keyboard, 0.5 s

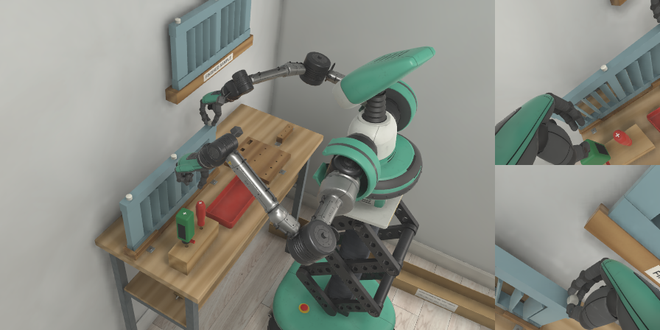R -73 1028 1342, -5 100 -1, -86 -4 51, 11, tips 15 32 125, 24 57 126, 6 59 125, -10 42 60, -21 41 54. L -98 973 976, 1 100 0, 86 -1 -50, 24, tips 16 -27 124, 24 -66 126, 7 -66 125, -10 -40 66, -22 -39 60. Base. Camera 1291, 4 68 74, 100 -6 0

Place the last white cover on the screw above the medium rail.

R> d1 f3 j1 x11 thumb -1 1 -1 index -1 -1 0 ring 0 0 -1
